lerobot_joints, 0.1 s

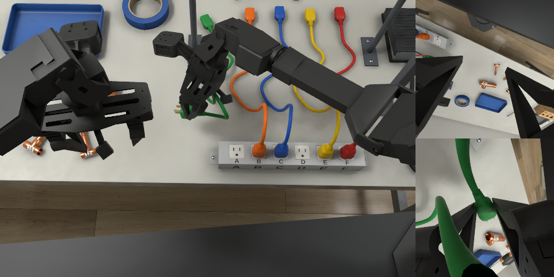R joints 44 46 55 26 75 -21, 405 -12 82, -24 35 -91, -81 44 38, 25. L joints 59 12 69 2 99 64, 266 108 287, -3 -2 -100, -8 100 -2, 66. Camera 35 -15 840, 38 -3 -93, -8 -100 0
{"right_j1.pos": 44.5, "right_j2.pos": 46.1, "right_j3.pos": 55.2, "right_j4.pos": 25.5, "right_j5.pos": 75.3, "right_j6.pos": -20.7, "right_grip.pos": 38, "left_j1.pos": 59.3, "left_j2.pos": 11.7, "left_j3.pos": 68.9, "left_j4.pos": 2.1, "left_j5.pos": 99.2, "left_j6.pos": 64.0, "left_grip.pos": 100}

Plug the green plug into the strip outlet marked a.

{"right_j1.pos": 44.5, "right_j2.pos": 47.5, "right_j3.pos": 51.8, "right_j4.pos": 25.5, "right_j5.pos": 81.4, "right_j6.pos": -13.0, "right_grip.pos": 31, "left_j1.pos": 59.3, "left_j2.pos": 11.7, "left_j3.pos": 68.9, "left_j4.pos": 2.1, "left_j5.pos": 99.2, "left_j6.pos": 64.0, "left_grip.pos": 100}
